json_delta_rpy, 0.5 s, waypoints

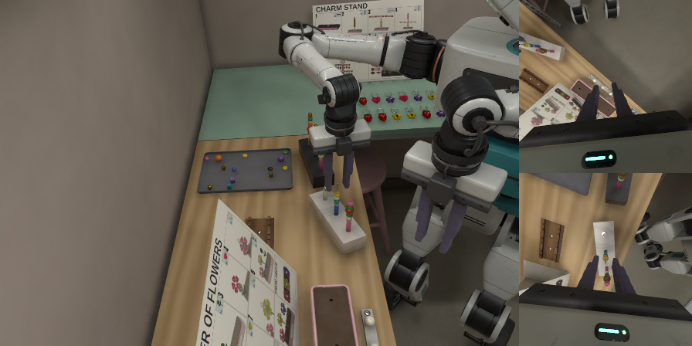R 366 -265 152, 0 0 -100, -76 65 0, 33. L 520 20 298, 0 0 -100, 0 100 0, 30. Base. Camera 1020 138 864, -53 -54 -66, -66 75 -9

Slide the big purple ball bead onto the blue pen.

{"right": {"position": {"x": -31.4, "y": -75.9, "z": 21.8}, "rotation": {"roll": -0.2, "pitch": 0.2, "yaw": 12.4}}, "left": {"position": {"x": -0.3, "y": 0.2, "z": 0.2}}, "base": {"forward": 0.3, "left": 0.0, "turn_left": 0.0}}
